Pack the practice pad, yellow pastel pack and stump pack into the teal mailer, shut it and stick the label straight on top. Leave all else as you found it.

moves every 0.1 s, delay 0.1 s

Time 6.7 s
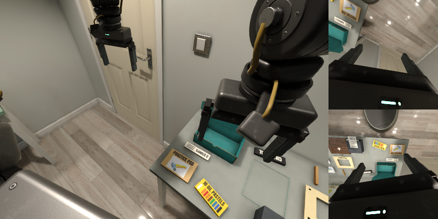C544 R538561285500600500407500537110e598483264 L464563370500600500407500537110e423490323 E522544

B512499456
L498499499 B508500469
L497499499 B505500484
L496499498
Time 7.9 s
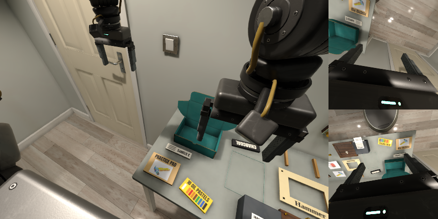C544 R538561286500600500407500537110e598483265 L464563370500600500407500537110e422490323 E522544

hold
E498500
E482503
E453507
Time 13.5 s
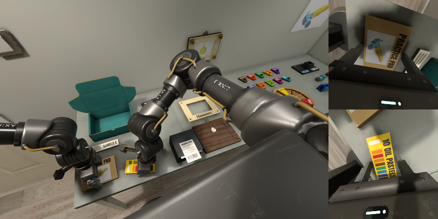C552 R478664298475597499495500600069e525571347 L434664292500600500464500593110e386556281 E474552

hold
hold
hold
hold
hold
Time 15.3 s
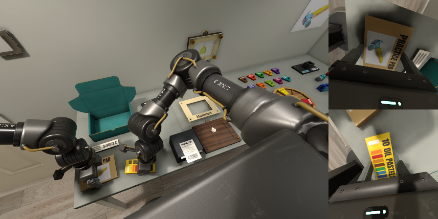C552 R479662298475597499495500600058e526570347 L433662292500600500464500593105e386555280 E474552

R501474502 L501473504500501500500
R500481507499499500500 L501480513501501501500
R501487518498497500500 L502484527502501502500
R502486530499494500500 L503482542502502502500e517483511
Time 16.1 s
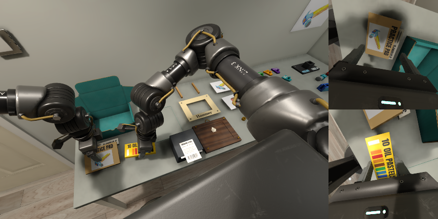C552 R479647313475597496480499598058e538555354 L435643314498600503467496594100e393540285 E474552

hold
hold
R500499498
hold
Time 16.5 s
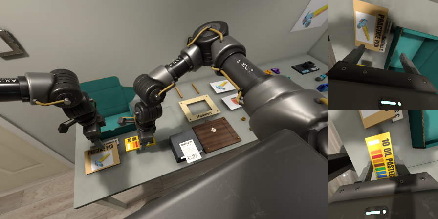C552 R479647319476597494473499596058e541554354 L436641323499600503468497595100e397539287 E474552

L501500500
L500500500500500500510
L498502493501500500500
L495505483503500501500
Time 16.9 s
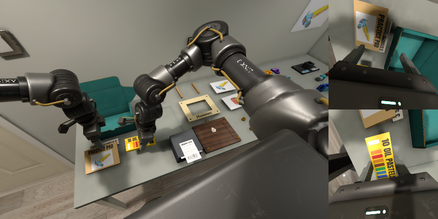C552 R479647319476597494473499596058e541554354 L436641323499600503468497595100e397539287 E474552

L492510469505500502500
L490514459507500503500
L490513460507500502500
L492510470505500501500
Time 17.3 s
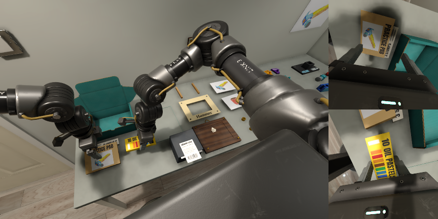C552 R479647319476597494473499596058e541554355 L433645313496599510468490594110e390541283 E474552

L496505483503499501500
hold
hold
hold
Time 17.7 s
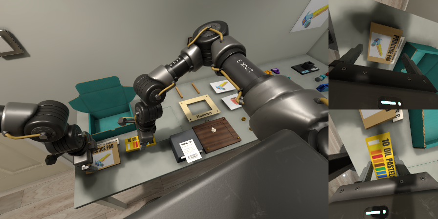C552 R479647319476597495473499596058e541554355 L431647304495599515468484593110e386544281 E474552

L499500500
L500503501
L503510503
L506517505e508512507
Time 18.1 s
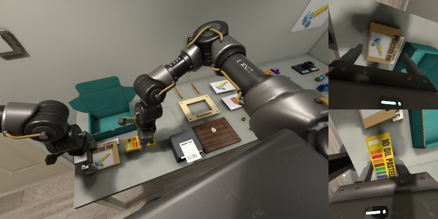C552 R479647319476597495473499596058e541554355 L431648305495599515468484593110e386544281 E474552

L507521505499500499500e508515507
L506520505
L503519503
L500517503
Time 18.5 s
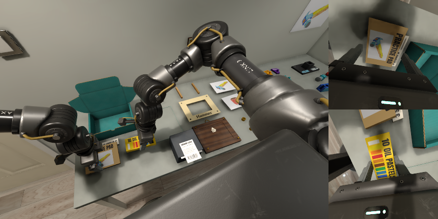C552 R479647319476597494473499596058e541554354 L433655306495599514468485593110e389550283 E474552

L499517502
L499513502
L500507501
hold
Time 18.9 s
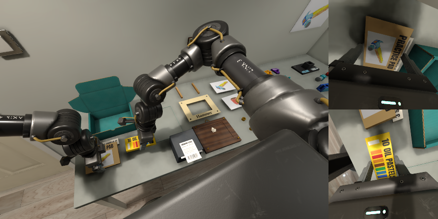C552 R479646319476597495473499596058e541553355 L433662307496599514468485593110e390555283 E474552

hold
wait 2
L500500500500500500488
hold
hold
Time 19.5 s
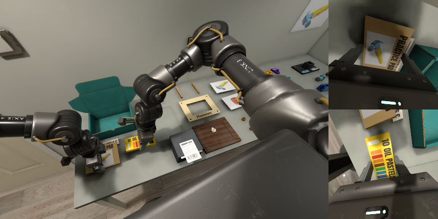C552 R479646319476597495473499596058e541554355 L433662308496599514468485593106e390556283 E474552

hold
L501496500
L501486500
L500476500
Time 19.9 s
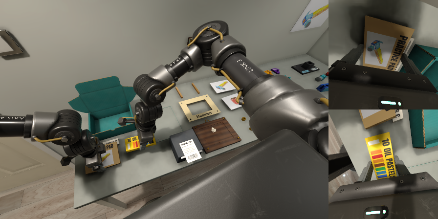C552 R479646319476597495473499596058e541553354 L433662308496599514468485593104e390556283 E474552

L500471500
L500471503e502475501
L502475510499500500500
L502477521498500500500
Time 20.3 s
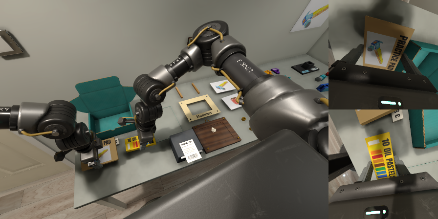C552 R479646319476597495473499596058e541553355 L433650309496599514468485593104e389547283 E474552

L504474536496500499500
L506473548495500498500
L507478556495500498500
L507487557495500499500e538495520
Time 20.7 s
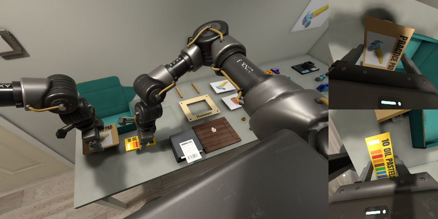C552 R479646319476597495473499596058e541553355 L435640324498600508467492594104e395539286 E474552

L507497554496500499500
L506504548497500499500
L504509537497500499500
L502508525
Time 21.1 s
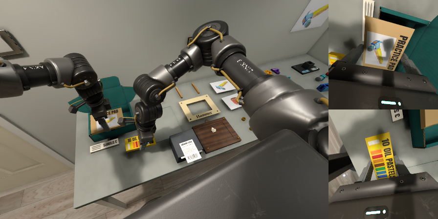C552 R479646319476597495473499596058e541553354 L438640345500600501467499594104e411541294 E474552

L500505511500500500500
hold
L499500499
hold
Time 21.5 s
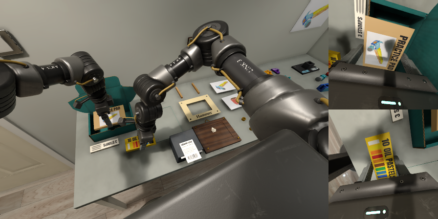C552 R479646319476597495473499596058e541553355 L438641350500600500467500595104e419545297 E474552

L500500500
hold
L499501502
L498504508
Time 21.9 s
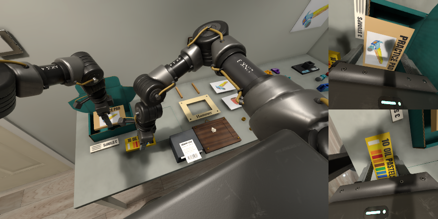C552 R479646319476597494473499596058e541554354 L438642350500600500467500595104e419545297 E474552

L497508512
L497513511
L498518507
L499526503
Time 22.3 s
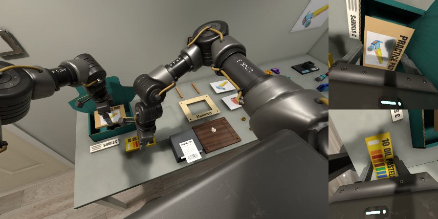C552 R479646319476597495473499596058e541553354 L437646354500600500467500595104e423549298 E474552

L499530501e509530500
L500529500e509532499
L500524500
L500518500
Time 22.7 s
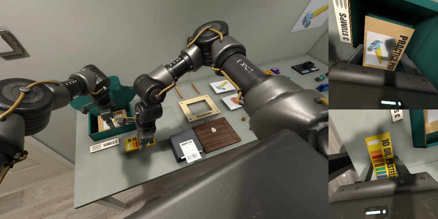C552 R479647319476597495473499596058e541554354 L437658354500600500467500595104e427560298 E474552

L500511499
L501504500
hold
hold
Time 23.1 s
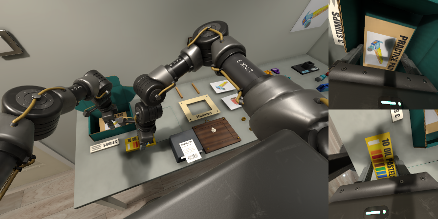C552 R479647319476597495473499596058e541554355 L437662354500600500467500595104e429565298 E474552

L500500499
hold
L500500499500500500510
hold
L500499500
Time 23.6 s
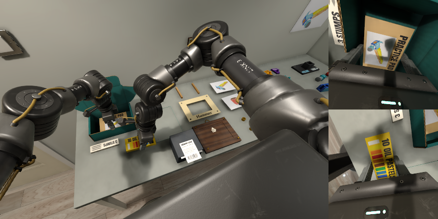C552 R479647319476597495473499596058e541554355 L437662354500600500467500595107e429565298 E474552

hold
hold
hold
L500499500500500500490
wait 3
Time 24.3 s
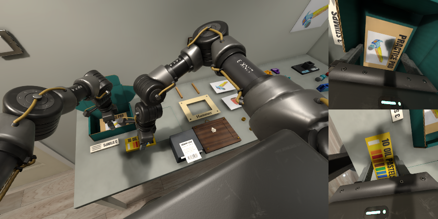C552 R479647319476597495473499596058e541554354 L437662354500600500467500595105e430566298 E474552

hold
hold
L500490499500500500460
L500477499500500500460
L500464500500500500461
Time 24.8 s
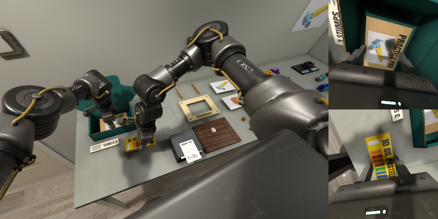C552 R479647319476597495473499596058e541554354 L437661354500600500467500595085e429564298 E474552

L500459499
L500462499
L500470498500502499500
L500480492499509499500
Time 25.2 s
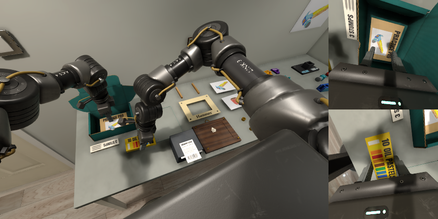C552 R479647319476597495473499596058e541554355 L437646354500600500467499595046e423553298 E474552

L500486485500517499500
L500486476500527498500
L499483468501536497500e465472486
L498482465502542497500e465468483
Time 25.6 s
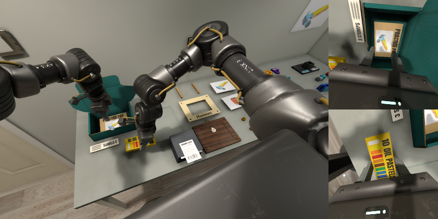C552 R479647319476597494473499596058e541554354 L437639349501600500489500599046e414545295 E474552

L498483465503545497500
L498486468503545497500
L498488471504544498500
L496491474505544498500
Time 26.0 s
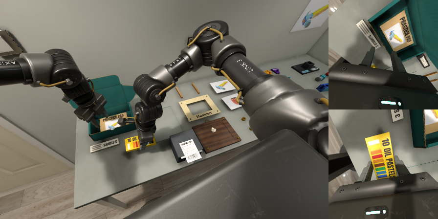C552 R479646319476597495473499596058e541554355 L436632335506600502549495587046e401533289 E474552

R499499501 L496493475506544498500
R494497507498501500500 L495496478506544498500
R488494515496502499500 L494498481507544499500e485488486
R480490528494503499500 L493501485507543499500e488490488
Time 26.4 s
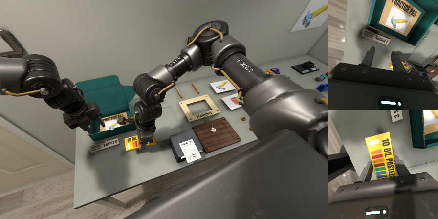C552 R478646320476597494473499596058e541553355 L435629325511599505590488541046e392527282 E474552

R473487539494503500500 L493502488508543499500e487494488
R467485547495502502500 L491505490509544500500e481507487
R463486547498501503500 L490506493509544500500e480510487
R460491542501499503500 L489509495509544500500e482515489
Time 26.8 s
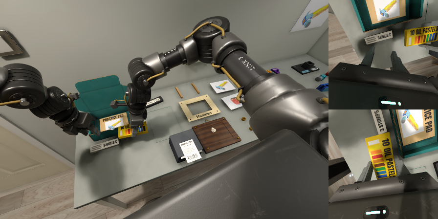C552 R467641334475596487476508597058e540550354 L431630320515598509597487480046e386525276 E474552

R457496534504496503500 L488510498509544500500e484515490
R454502525505495501500 L487513501509544501500e486517492
R452507517506494500500 L487514503509543501500e489517494
R460509508505495499500 L488513504508536500500
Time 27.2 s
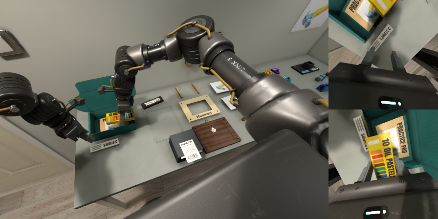C552 R450639349473596488472504596058e526549350 L427634319521597509567493426046e379531272 E474552

R471508503504497498500 L491510503505526500500
R485504500 L496505502503514500500
hold
L501499500500501500500
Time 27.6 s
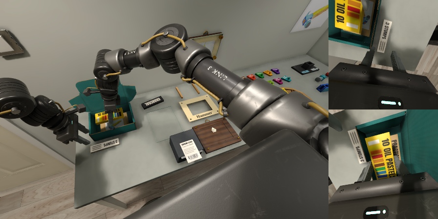C552 R438642352476597491467500595058e511551342 L423638320525597509534500406046e378535272 E474552

hold
hold
R499507505
R498515509
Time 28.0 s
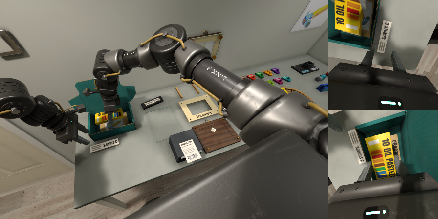C552 R438642352475597492468500595058e511551342 L423638320525597508533500406046e377535271 E474552

R498523509
R498527505
R500529503
R500528501
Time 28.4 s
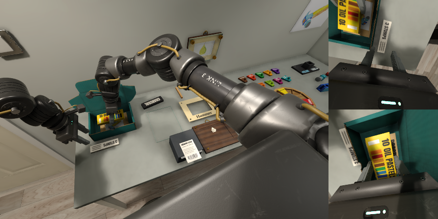C552 R437651355476597491468500595058e507558340 L423638320525597508533500406046e377535271 E474552

R500522500
R500515499
R500507500
hold
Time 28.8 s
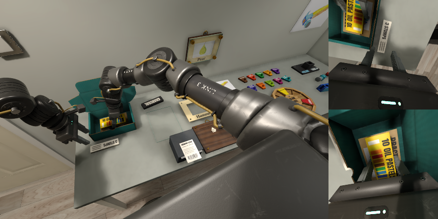C552 R437660355475597492468500595058e506565337 L423638320525597508533500406046e378535271 E474552

hold
hold
R501500500500500500511
hold
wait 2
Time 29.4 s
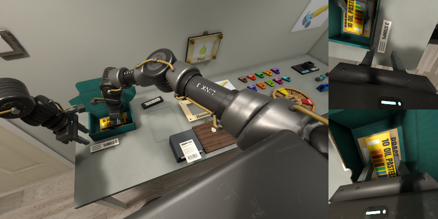C552 R437661355475597492468500595063e505565337 L423638320525597508533500406046e377535272 E474552

hold
R500500499
R500494499 L502503501
R500484500 L507507502
R500472501 L514513504
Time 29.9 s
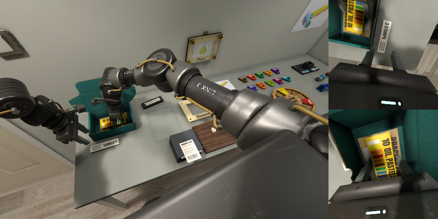C552 R437660355475597492468500595069e506565337 L423638320525597508533500406046e378535272 E474552

R500462501 L520519506
R502461500 L521521507
R504466500 L517517506
R511470499500500499500 L510510504
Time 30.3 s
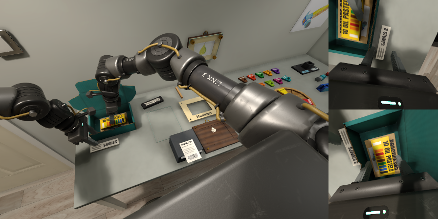C552 R437647355475597492468499595069e509555341 L430645322525597508533499406046e382541277 E474552

R520467499501500498500
R531461502502499497500 L501501500
R538454506502500496500
R539454512501500496500
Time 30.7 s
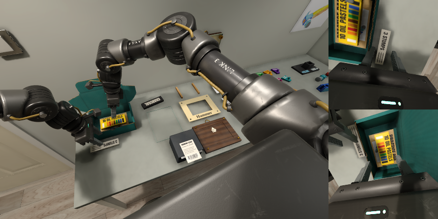C552 R445633355477597494467499595069e518544346 L433648323525597508533500406046e384543279 E474552

R537458520501500495500
R533467528501500494500
R529477533500501494500
R524490538500500495500
